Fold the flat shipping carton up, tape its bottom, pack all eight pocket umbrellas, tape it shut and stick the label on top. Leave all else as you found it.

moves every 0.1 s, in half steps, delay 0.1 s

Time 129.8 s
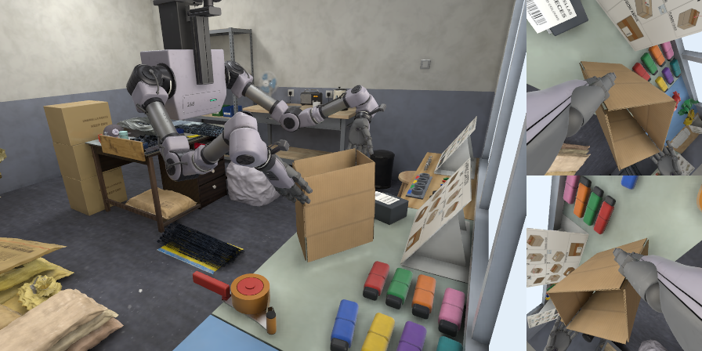C520 R525575467563499578517598488028t555604574i530644597m505651606r480645597l456622585e434578489 L579575534437499422484402514030t556396574i530357597m505347602r480355598l456378585e530567607

Rm500503494
Rm500502495
Rm500502495
Rm500499499
Rm500498502
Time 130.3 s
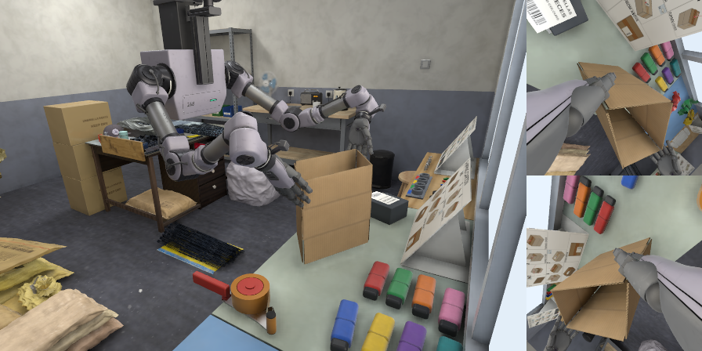C520 R525575467563498578517598488032t555604574i530644597m505657594r480645597l456622585e434578489 L579575534437499422485402514030t556396574i530357597m505346602r480355598l456378585e530567607

R502504500m500497505 L500504498
R507516497505500505500m500497506 L503518495505500505500m500502502
R509530498506500508500m500496507 L504530491506500510500
R508536500505500505500m500496507 L502536490
R507536506502498500500m500496506 L496534493m500503503
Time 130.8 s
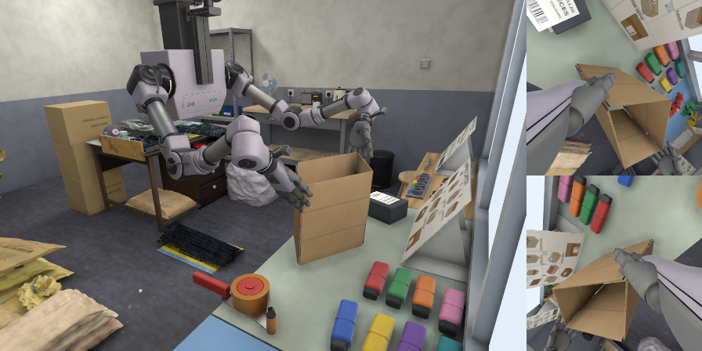C520 R526578467563499578514599490032t555604574i530644597m505657595r480645597l456622585e435577489 L580578533437499422488401512030t556396574i530357597m505346601r480355598l456378585e530565605

R514526520500496492500m500496506 L483526484495500497500
R521514534497496485500m500496505 L472514469487500493500
R526510547499494479500m500496506 L464508461479498493500m500503504
R529506552500492475500m500496506 L460506462475498494500m500503504
R531506552503492472500m500496505 L456506461472500496500m500503503
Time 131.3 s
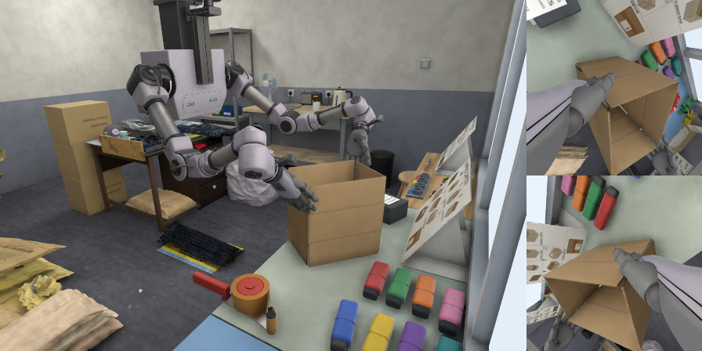C520 R529583471561496579520597490030t555604574i530644597m505653601r480645597l456622585e436580494 L576583528437496422485403517030t556396574i530357597m505347602r480355598l456378585e525571604

R522506538504492474500m500498503 L468504470476502496500m500502502
R492502498501496488500m500500499 L501502504488500497500m500501501
R465498457496502501500m500500499 L535498541501498496500
R451498437494504507500m500501498 L554496560507496496500
R456498442494504507500m499500500 L551498555509496498500m500500499
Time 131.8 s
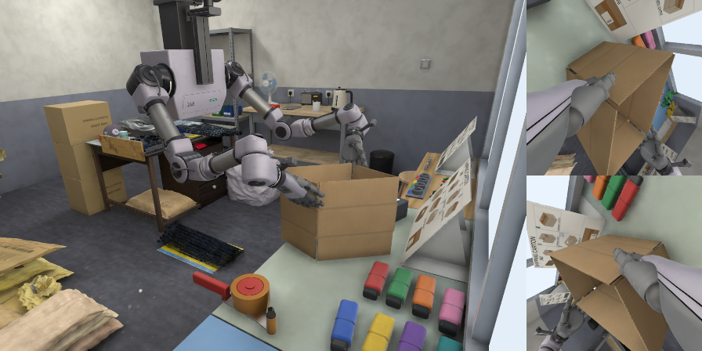C520 R531584476555487582536593490029t555604574i530644597m505651604r480645597l456622585e434583495 L572584525437487423480407532029t556396574i530357597m505348604r480355598l456378585e522576607

R473498467497502505500m500501499 L529500534506498499500m500498498
Rm500501499
hold
R500500500m500501499
R500502500497498497500 L502500500499502496500
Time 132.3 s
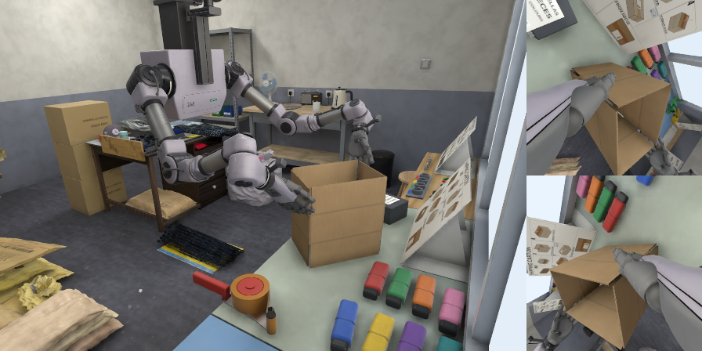C520 R525584469557491582533594487029t555604574i530644597m505653603r480645597l456622585e430581490 L579584533438491422478406528030t556396574i530357597m505347602r480355598l456378585e526572611

R498514501485494492500 L503502503498508483500
R497526503472490487500 L507504506495514470500
R497526505463486481500 L509504506493520459500
R499518506458482480500 L511504507493524453500
R503508507456478479500r500500501 L509504506493528451500
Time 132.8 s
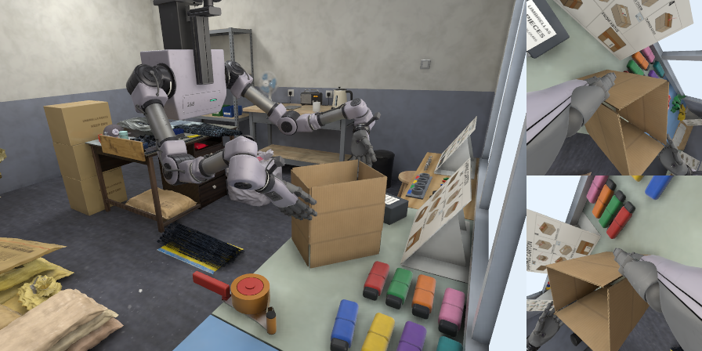C520 R524589469551502586542587474029t555604574i530644597m505653602r480645597l456622585e430583492 L580585534430502428463413534030t556396574i530357597m505347602r480355598l456378585e527571610

R504498507456476477500 L507506506495530452500
R504486507456474477500 L507506504497530452500
R507478506456472477500 L507506504497530450500
R511470507458472478500 L507504504499530452500
R512468509459472480500r500500499 L508504502499532452500
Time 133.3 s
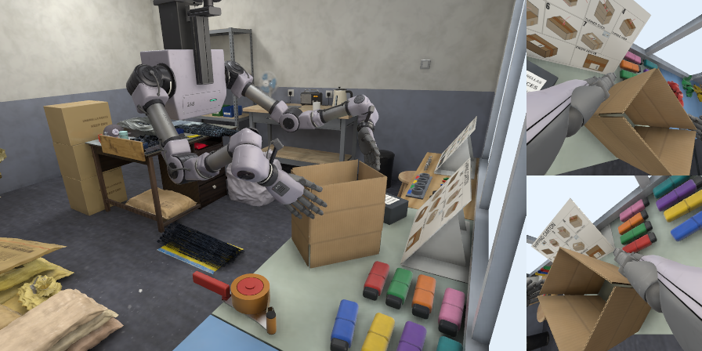C520 R524588471533530589566560455029t555604574i530644597m505653602r480645598l456622585e434582495 L582588536421533448440438551030t556396574i530357597m505347602r480355598l456378585e529567605

R511464513460472478500 L508506502499536452500
R513460515460470478500r500500499 L510504502500536455500
R514462518460470478500 L510504502502534455500
R516462520462470479500 L510504500502536455500
R517464525464470477500 L510504500504538456500
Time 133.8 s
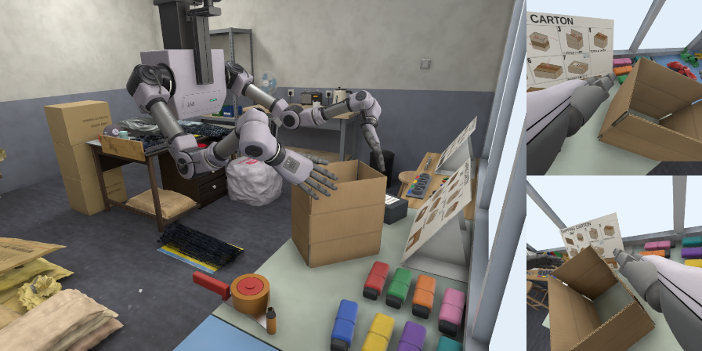C520 R527580474519558580587528459029t555604574i530644597m505653602r480645597l456622585e441579497 L585590538430566472439465571030t556396574i530357597m505347602r480355598l456378585e530563600

R520466529464468477500 L512502501504538456500
R521472534464468477500 L514500501504540458500
R522480538464470477500 L516502502506540458500
R524490547467470476500 L516502500506540458500
R525498549471470477500 L516502500507540461500
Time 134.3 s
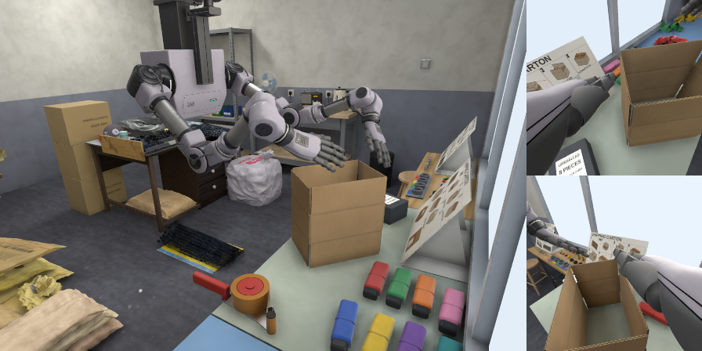C520 R532572482513579560598497482029t555604574i530644597m505653602r480645597l456622585e449576504 L589592539456590496458484589030t556396574i530357597m505347602r480355598l456378585e529560594

R525506551474474478500 L518500500507542461500
R522510544480480481500 L519500498507542461500
R511510525488490489500 L517500498508536467500
L513500497506530473500
R500500500500500500500 L509500498504518484500
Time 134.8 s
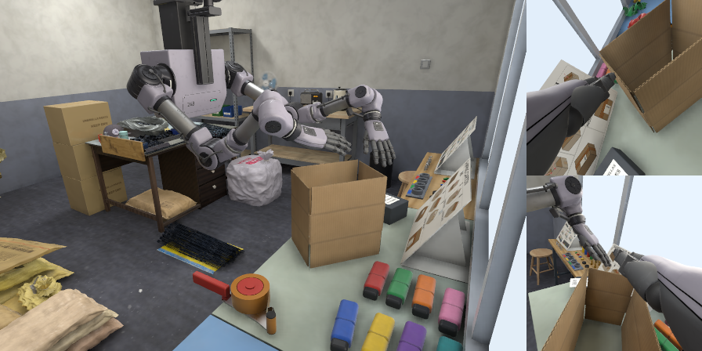C520 R538574492517587546598478505029t555604574i530644597m505653602r480645597l456622585e454577514 L595593540491599512488487598030t556396574i530357597m505347602r480355598l456378585e528558589

hold
hold
hold
Rt501500501
Rt516489506i500498502m500499501r500500501
Rt529455523i499495504m500494503r500498502
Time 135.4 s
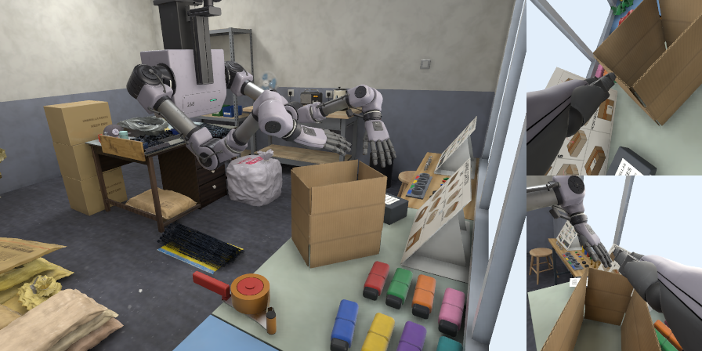C520 R538574492517587546598478505030t556604574i530644597m505653602r480645597l456622585e454577515 L597593540499599514495486599030t556396574i530357597m505347602r480355598l456378585e527558588

Rt514416538i499491506m500487504r501494504l500501499
Rt471390536i499494504m500484502r501493502l499503497
Rt438400513i499494503m500490498r501494501
Rt445440497m500497498l500502498
Rt471470488m500497499r500496501
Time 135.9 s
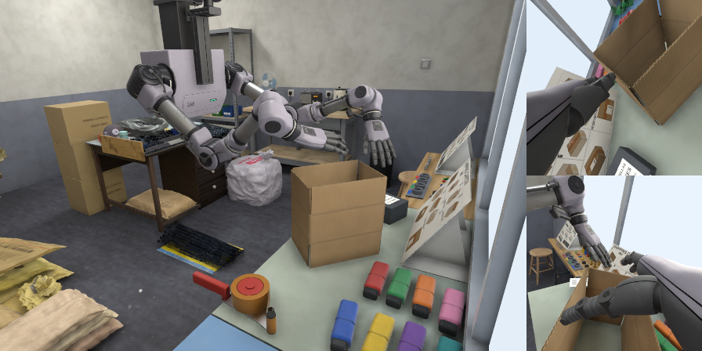C520 R538574492517587546598478505096t563508618i529635603m505637607r481638601l455624583e454577515 L597593540499599514495486599030t556396574i530357597m505347602r480355598l456378585e527558588

Rt487489492
Rt493495496
R500506500 L500502500
R500544500 L500512500
R500584500 L498522500
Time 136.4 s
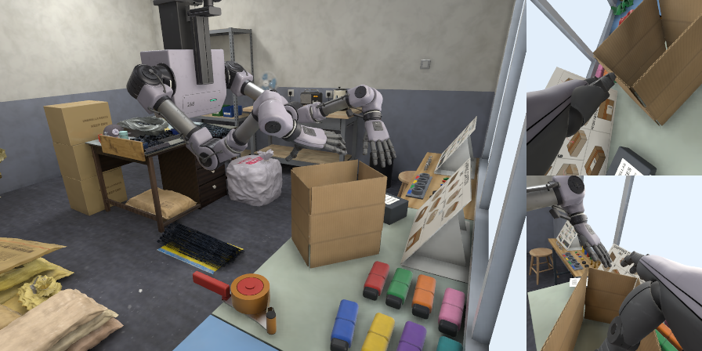C520 R538574492517587546598478505096t516463607i529632604m505633605r481633602l455625582e454577515 L597593540499599514495486599030t556396574i530357597m505347602r480355598l456378585e527558589

R503598503 L490524498502500500500
R511580505499502498500 L483516494504500499500
R527544506497504493500 L470504489508500500500
R540520512496504491500 L452498485512500501500
R544508512494504490500 L443494480518500502500
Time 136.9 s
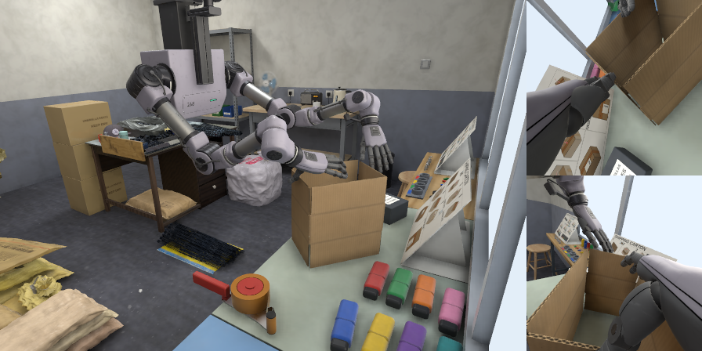C520 R541594493519587545597477504096t515463607i529632604m505633605r481633602l455625582e450582518 L593597539499599517495483598030t556396574i530357597m505347602r480355598l456378585e524561587

R540512512492504490500 L441498478522500503500
R536520513491504488500 L442508476526502502500i500499499
R530528511491504488500 L444518477530504503500
R528540513495502497500 L452522478532504503500
R527548515498498508500 L463522481528504503500i500499499
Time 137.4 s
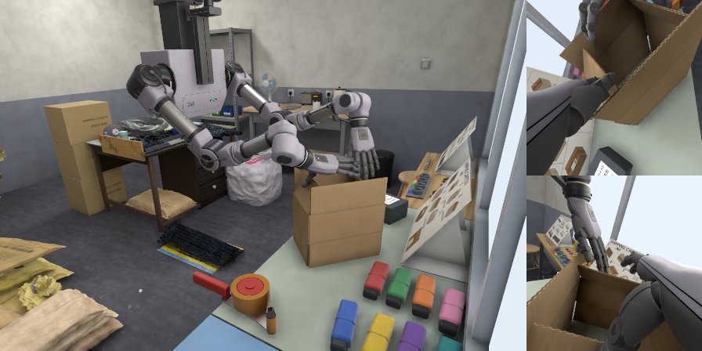C520 R552597496529588538595468503096t515462606i529632604m505633605r481633602l455625582e453580523 L579597534498593536494464593030t556396574i530357597m505347602r480355598l456378585e515564577

R522550513503492521500 L480514489518504502500
R515550514508488529500
R512550511508488529500 L497500505500502500500
R506546510507490524500 L497492512496502501500i500500499
R501542506504494517500 L502476525487502501500
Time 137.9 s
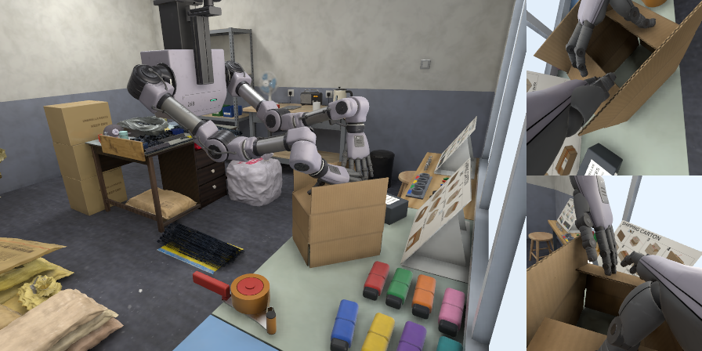C520 R557608498508590543599487510096t517462606i529632604m505633605r481633602l455625582e462570517 L575599532498588547495453588031t556396574i530356596m505346602r480355598l456378585e512561573

R497538503502496511500 L508460535482500500500i500501501
R493532504t495501500 L506470528486500499500
Rr500496504
Rt494501500r501494505
Rt493501500r501493506 L498502501
